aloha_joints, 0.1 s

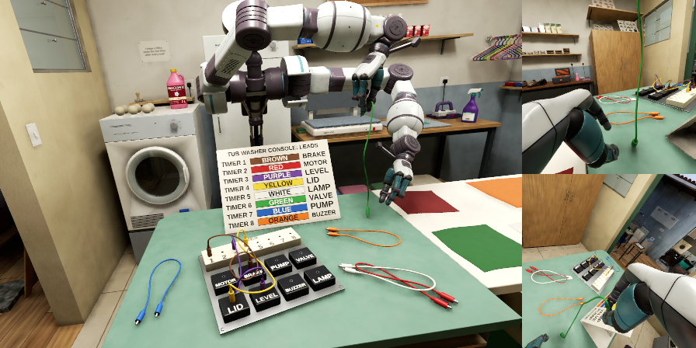R joints 136 -18 -97 76 104 -115 153, 536 317 394, 0 0 -100, 42 -91 0, 0, tips 20 46 153, 24 73 155, 9 56 79. L joints 95 90 -111 113 23 6 83, 573 397 65, 21 -54 -82, -95 9 -30, 18, tips 22 -31 153, 23 -84 155, 9 -55 93. Torso joints 511. Base. Camera 1442 -127 536, -93 8 -35, 11 99 -7
[1.650, 1.563, -1.935, 1.977, 0.394, 0.102, 1.451, 0.15, 0.022, -0.031, 0.153, 0.023, -0.084, 0.155, 0.009, -0.055, 0.093, 2.377, -0.323, -1.701, 1.324, 1.808, -2.010, 2.672, 0.00, 0.020, 0.046, 0.153, 0.024, 0.073, 0.155, 0.009, 0.056, 0.079, 0.511, 0.000, 0.000, 0.000]

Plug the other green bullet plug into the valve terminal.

[1.602, 1.526, -1.889, 1.934, 0.318, 0.208, 1.469, 0.15, 0.022, -0.031, 0.153, 0.023, -0.085, 0.155, 0.009, -0.055, 0.093, 2.387, -0.322, -1.695, 1.326, 1.810, -2.015, 2.674, 0.00, 0.024, 0.066, 0.146, 0.028, 0.052, 0.147, 0.009, 0.056, 0.079, 0.508, 0.000, 0.000, 0.000]
